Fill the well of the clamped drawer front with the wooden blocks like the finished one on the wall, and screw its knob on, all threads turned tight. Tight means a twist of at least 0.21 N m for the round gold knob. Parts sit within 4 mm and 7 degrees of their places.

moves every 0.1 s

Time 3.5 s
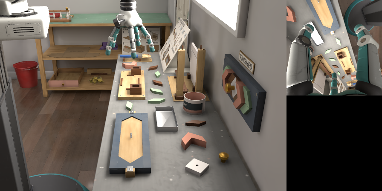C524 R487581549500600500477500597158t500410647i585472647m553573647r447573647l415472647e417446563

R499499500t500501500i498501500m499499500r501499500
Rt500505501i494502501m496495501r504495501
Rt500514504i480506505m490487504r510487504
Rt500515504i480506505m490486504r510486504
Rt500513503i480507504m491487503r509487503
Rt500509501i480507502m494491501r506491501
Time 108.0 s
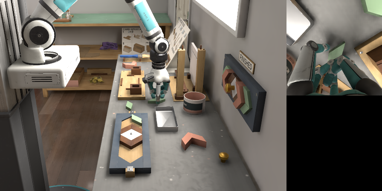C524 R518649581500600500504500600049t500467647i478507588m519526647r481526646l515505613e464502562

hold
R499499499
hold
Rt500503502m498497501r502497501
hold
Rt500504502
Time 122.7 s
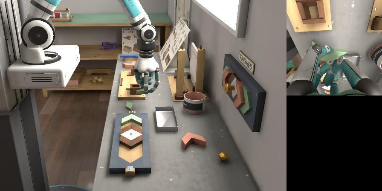C524 R505633571500600500555500416027t500478647i479507587m512517647r487518647l514505613e447487552

R488499437499523500500
R488499437499523500500
R489499437499523500500
R489499436499523500500
R488499436499523501500
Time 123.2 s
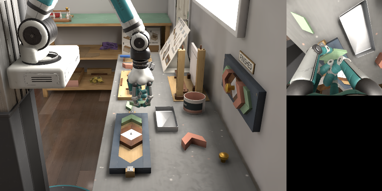C524 R498633533501600501509501400027t500478647i479507587m512517647r487518647l514505613e444484538

R489499437499523500500
R489500437499523500500
R489500436499523500500
R489499436499523500500
R489499436499523500500
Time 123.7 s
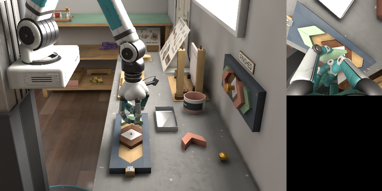C524 R492633499501600501466501406027t500478647i479507587m512517647r487518647l514505613e441485523

R490499436499523501500
R490501438499522501500
R491507445499520500500
R492514455499516500500
R495518473499510500500
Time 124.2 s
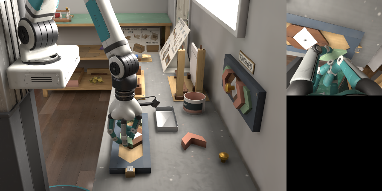C524 R486636469500600501433501426027t500478647i479507587m512517647r487518647l514505613e442491508

R499517489
R500510497499501500500
hold
hold
hold
hold
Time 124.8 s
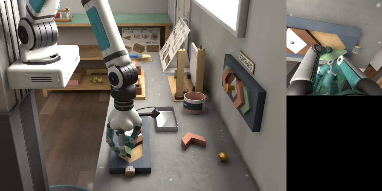C524 R486641466500600500430500429027t500478647i479507587m512517647r487518647l514505613e444494504

hold
hold
hold
R499499501
hold
R500499501
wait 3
R498500500
R498501499
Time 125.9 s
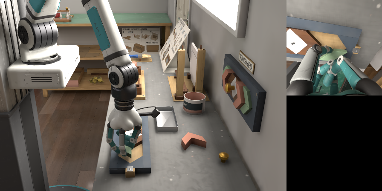C524 R486641466500600500430500428027t500478647i479507587m512517647r487518647l514505613e444494504

R498504499
R499506499
R499507500
R499506500
R498503499
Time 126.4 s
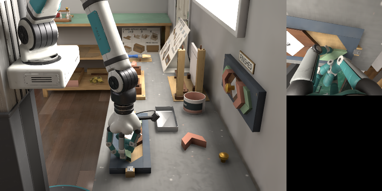C524 R486644466500600500430500428027t500478647i479507587m512517647r487518647l514505613e446496502

R497501498
Rt500504498
Rt500506497r500498499
Rr500499500
Rm500497499
